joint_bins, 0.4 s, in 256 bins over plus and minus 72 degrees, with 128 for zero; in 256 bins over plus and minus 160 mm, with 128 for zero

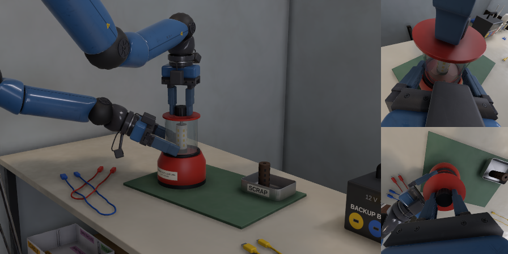R joints -23 38 62 0 -100 168, 603 7 214, 0 0 -100, 58 -81 0, 37. L joints -12 4 72 64 -27 -74, 588 16 117, 71 -57 -42, -63 -77 -1, 94. Torso joints 801. Base. Camera -302 -1194 570, 59 76 -26, 79 -61 0

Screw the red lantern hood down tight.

128 128 128 128 128 128 132 128 128 128 128 128 128 255 128 128 128 128
